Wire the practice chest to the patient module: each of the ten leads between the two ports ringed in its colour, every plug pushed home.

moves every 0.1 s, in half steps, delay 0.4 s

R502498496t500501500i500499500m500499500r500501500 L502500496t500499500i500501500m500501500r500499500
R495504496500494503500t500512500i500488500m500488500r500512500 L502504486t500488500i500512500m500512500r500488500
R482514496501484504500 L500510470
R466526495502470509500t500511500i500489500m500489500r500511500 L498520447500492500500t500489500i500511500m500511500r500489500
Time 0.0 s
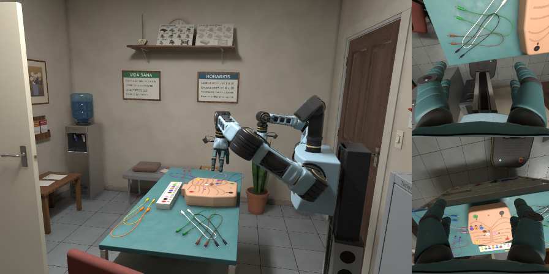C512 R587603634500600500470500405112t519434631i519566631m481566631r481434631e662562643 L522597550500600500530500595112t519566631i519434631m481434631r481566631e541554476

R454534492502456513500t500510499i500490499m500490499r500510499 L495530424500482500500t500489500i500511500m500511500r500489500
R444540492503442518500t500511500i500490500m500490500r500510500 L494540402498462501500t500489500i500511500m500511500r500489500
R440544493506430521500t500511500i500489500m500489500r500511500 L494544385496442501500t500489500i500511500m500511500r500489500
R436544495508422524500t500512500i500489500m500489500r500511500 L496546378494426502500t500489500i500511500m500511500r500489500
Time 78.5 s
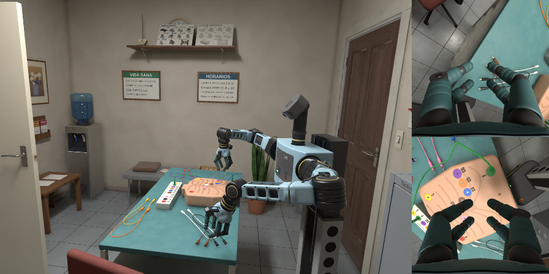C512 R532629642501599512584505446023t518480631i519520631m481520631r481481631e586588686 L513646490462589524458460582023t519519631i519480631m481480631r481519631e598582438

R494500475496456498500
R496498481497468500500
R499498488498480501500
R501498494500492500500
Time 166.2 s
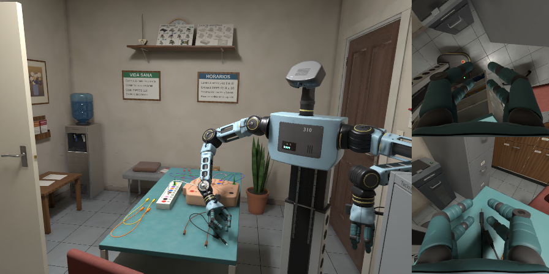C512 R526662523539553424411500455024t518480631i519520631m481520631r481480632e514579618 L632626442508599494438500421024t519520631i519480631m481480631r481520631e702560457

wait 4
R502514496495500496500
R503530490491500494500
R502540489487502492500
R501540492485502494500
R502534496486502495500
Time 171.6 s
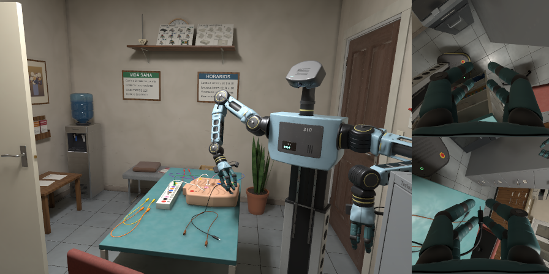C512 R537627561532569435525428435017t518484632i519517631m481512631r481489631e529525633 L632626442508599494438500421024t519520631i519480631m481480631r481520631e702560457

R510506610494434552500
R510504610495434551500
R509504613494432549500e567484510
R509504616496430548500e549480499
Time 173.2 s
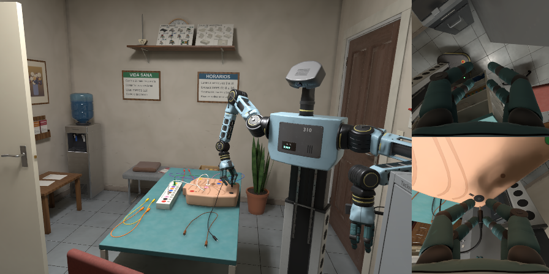C512 R542646621521590461588500547017t518484632i519517631m481512631r481489631e550522644 L632626442508599494438500421024t519520631i519480631m481480631r481520631e702560457

hold
hold
R500504500502500499500
R499508498502500496500
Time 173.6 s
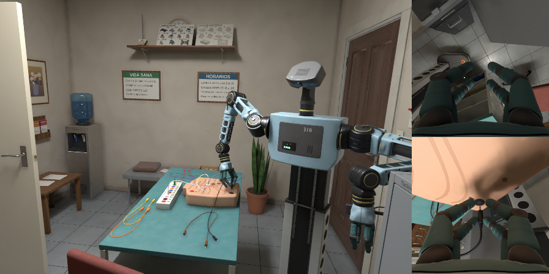C512 R541648621520590461588500547017t518484632i519517631m481512631r481489631e548524645 L632626442508599494438500421024t519520631i519480631m481480631r481520631e702560457

R499512496502500493500
R499512496
R499512498
R500510500
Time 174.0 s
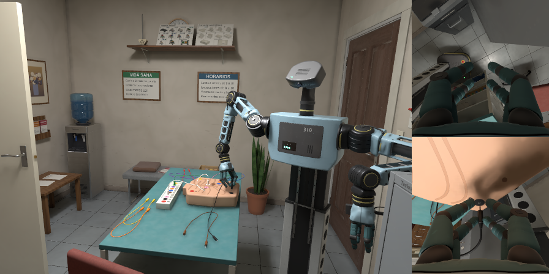C512 R541648621521590462588499547017t518484632i519517631m481512631r481489631e548524644 L632626442508599494438500421024t519520631i519480631m481480631r481520631e702560457

R501508502
R503506500
R502506499
hold
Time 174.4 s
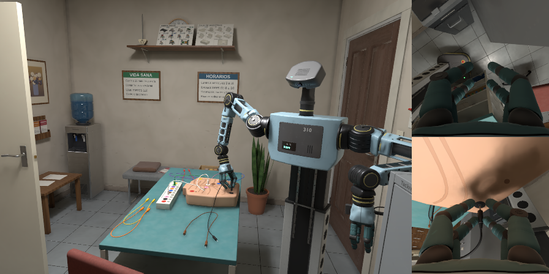C512 R541650621523590463588496547017t518484632i519517631m481512631r481489631e544526644 L632626442508599494438500421024t519520631i519480631m481480631r481520631e702560457

R500502500
hold
hold
hold
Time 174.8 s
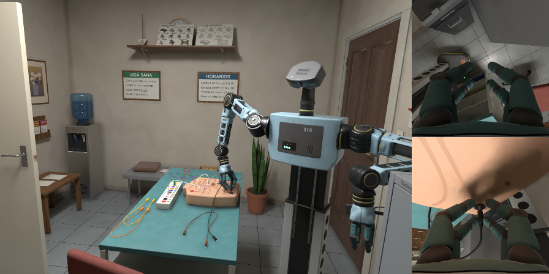C512 R541652621523590463588496547017t518484632i519517631m481512631r481489631e544528644 L632626442508599494438500421024t519520631i519480631m481480631r481520631e702560457

hold
R501504502
R501506502
R500508500
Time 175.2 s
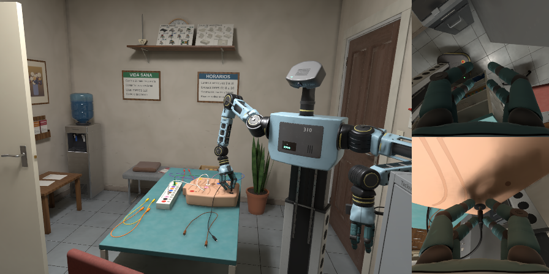C512 R541652621523590463588496547017t518484632i519517631m481512631r481489631e543528644 L632626442508599494438500421024t519520631i519480631m481480631r481520631e702560457

R500510500499500498500
R501512502
R501510502
hold
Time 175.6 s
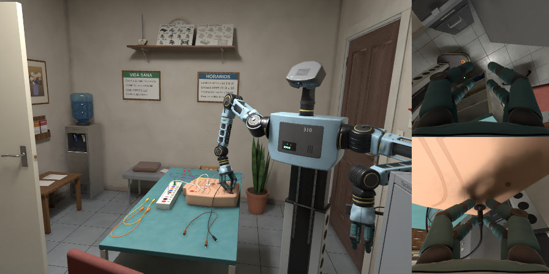C512 R541652621523590463588496547017t518484632i519517631m481512631r481489631e543528644 L632626442508599494438500421024t519520631i519480631m481480631r481520631e702560457

Rt501499499
hold
Rt502498499
hold
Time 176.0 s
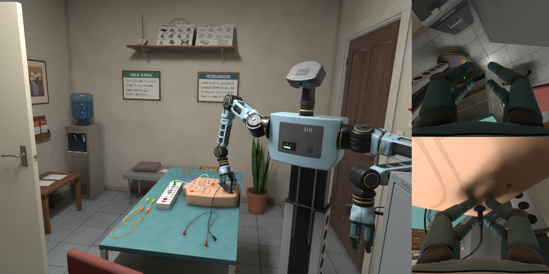C512 R541653621524589462588496547017t518484631i519517631m481512631r481489630e543529645 L632626442508599494438500421024t519520631i519480631m481480631r481520631e702560457

Rt501499500m500490496r500509496
R500504500t500500501m500497499r500503499
R501502502500500500500t499499500i500501500m500501500r500499500
R501500502t499497500i500504500m500503500r500497500
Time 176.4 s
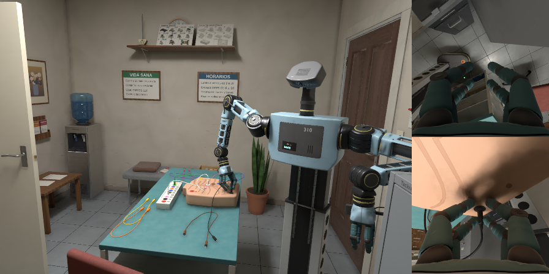C512 R541653620524589462588496547018t520483630i519517631m481512631r481490630e543530645 L632626442508599494438500421024t519520631i519480631m481480631r481520631e702560457

R501498502t499496500m500503500r500497500
R502492499505500504500
R503486498512500506500t500499501m500505500r500495500
R505484496516500508500t500501501r500495501
R505484496516500508500
R503484498516500508500i500499499r500497500
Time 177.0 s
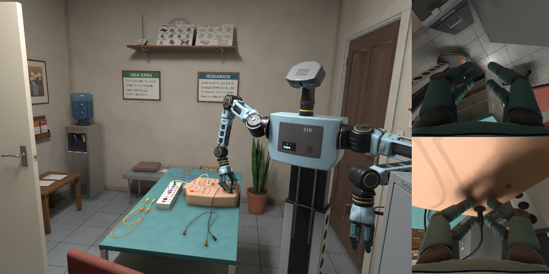C512 R541653621524589462588496546023t519480630i519520631m481515632r481487630e543530645 L632626442508599494438500421024t519520631i519480631m481480631r481520631e702560457

R503484498513500508500i500499500r500498500
R503490500509500506500
Rm500500499
hold
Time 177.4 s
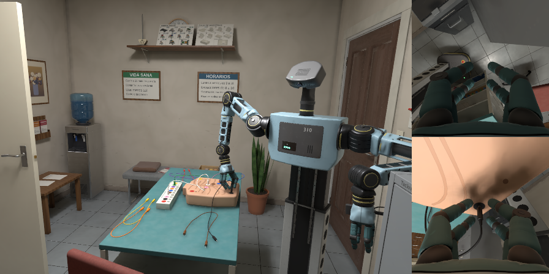C512 R542651620520593470589496546024t519480631i519520631m481519632r481482631e542525642 L632626442508599494438500421024t519520631i519480631m481480631r481520631e702560457

hold
Rt500503500i500497500m500492500r500508500
Rm500486498r500514498
Rt500502500m500486497r500515497
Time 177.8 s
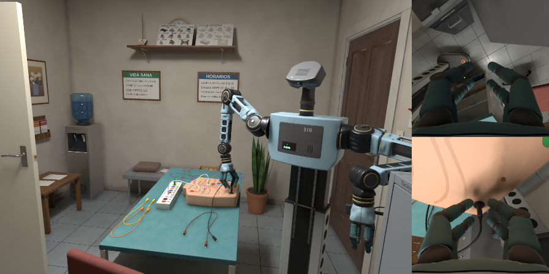C512 R542649620517595475589496546023t519481631i519520631m481519631r481481631e540521639 L632626442508599494438500421024t519520631i519480631m481480631r481520631e702560457

Rm500489497r500511497
Rm500491497r500510497
Rm500486494r500515494
Rm500483492r500518491
Rm500482491r500519490
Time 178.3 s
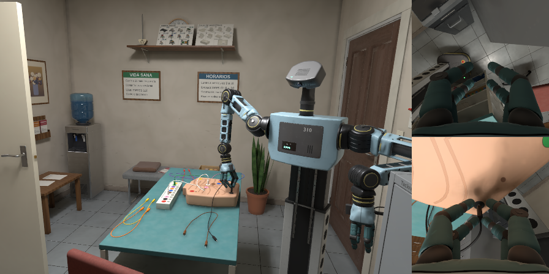C512 R542649620517595475589496546018t519483631i519517631m481510630r481490630e540521639 L632626442508599494438500421024t519520631i519480631m481480631r481520631e702560457

Rm500481490
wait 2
R502500499
R500500497
R499506498
